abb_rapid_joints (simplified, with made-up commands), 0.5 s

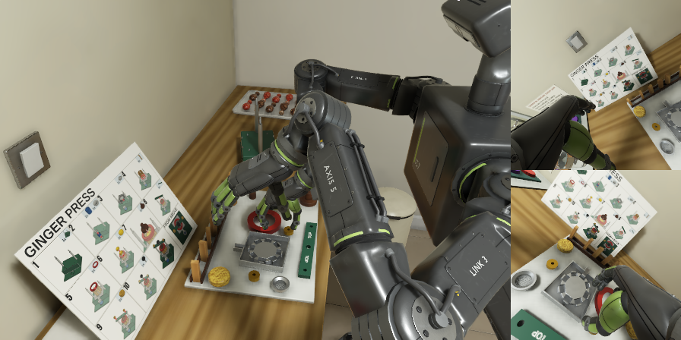R joints 95 22 -111 124 47 -84 112, 409 -32 88, 0 0 -100, 100 -4 0, 56, tips 15 12 124, 24 83 125, 6 82 125, -10 40 66, -21 39 59. L joints 90 51 -59 121 71 -102 62, 449 197 307, 0 0 -100, -100 0 0, 96, tips 15 12 123, 21 -106 124, 4 -106 125, -13 -107 122, -28 -104 102. Torso joints 441. Base. Camera 385 726 736, 9 -84 -54, -99 -11 -1
T_ROB_R: MoveAbsJ [94.8,21.7,-110.6,123.7,47.0,-84.2,112.2], v10, fine, tool0;
T_ROB_R: g_MoveTo 56.1;
T_ROB_R: Set_thumb [14.7,11.5,124.3];
T_ROB_R: Set_index [23.9,82.7,125.2];
T_ROB_R: Set_middle [6.3,82.5,125.3];
T_ROB_R: Set_ring [-9.7,40.3,65.7];
T_ROB_R: Set_little [-21.5,39.1,59.5];
T_ROB_L: MoveAbsJ [89.6,51.1,-58.6,121.3,70.9,-102.0,61.8], v10, fine, tool0;
T_ROB_L: g_MoveTo 96.0;
T_ROB_L: Set_thumb [15.0,12.0,123.1];
T_ROB_L: Set_index [21.1,-105.6,124.2];
T_ROB_L: Set_middle [4.0,-106.2,125.3];
T_ROB_L: Set_ring [-12.6,-106.9,121.5];
T_ROB_L: Set_little [-28.2,-104.4,102.2];
Set_torso [440.8];
Set_base [0.0,0.0,0.0];

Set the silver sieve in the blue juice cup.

T_ROB_R: MoveAbsJ [91.2,6.7,-111.1,110.2,43.5,-70.1,97.2], v300, fine, tool0;
T_ROB_R: g_MoveTo 56.2;
T_ROB_R: Set_thumb [14.7,11.4,124.3];
T_ROB_R: Set_index [23.9,82.8,125.2];
T_ROB_R: Set_middle [6.6,82.6,125.3];
T_ROB_R: Set_ring [-9.7,40.3,65.9];
T_ROB_R: Set_little [-21.3,39.1,59.5];
T_ROB_L: MoveAbsJ [89.7,51.1,-58.6,121.3,70.9,-102.0,61.9], v10, fine, tool0;
